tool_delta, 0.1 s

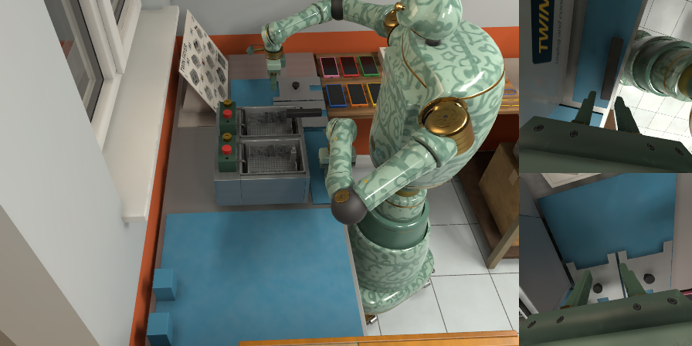R 41 1090 1426, 0 100 0, -4 0 100, 50. L 234 1153 1000, 0 100 1, 100 0 7, 34. Base. Camera 1226, -1 75 66, 100 1 0

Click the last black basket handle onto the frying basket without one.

R500500500 L495504508500500495500 B500500500
